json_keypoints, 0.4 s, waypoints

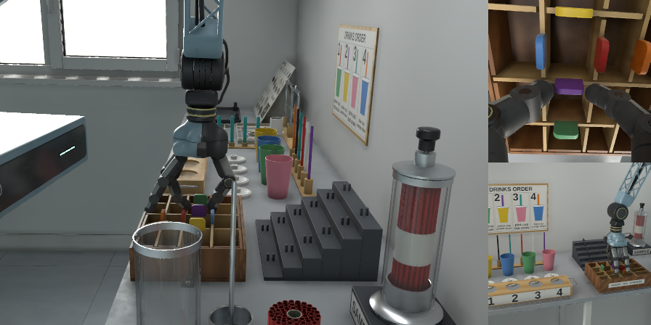R 338 407 938, -2 -1 -100, -99 -15 2, 32, tips 0 -29 176, 30 99 175, 0 26 177, -30 95 176. Camera 531 -607 1323, -9 96 -28, 99 11 3
{"arm": {"points": [340.1, 407.9, 1057.7, 363.4, 411.2, 937.2, 311.6, 403.3, 938.3], "thumb": [0.0, -29.3, 175.6], "index": [30.3, 98.9, 175.1], "middle": [0.0, 26.5, 177.5], "ring": [-30.3, 95.0, 176.4]}}

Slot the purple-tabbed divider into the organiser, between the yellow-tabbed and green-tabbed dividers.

{"arm": {"points": [340.2, 407.6, 1108.4, 379.0, 413.2, 987.5, 296.2, 400.5, 989.3], "thumb": [0.0, -45.0, 175.7], "index": [30.3, 122.4, 159.0], "middle": [0.0, 42.5, 177.8], "ring": [-30.3, 122.0, 159.3]}}
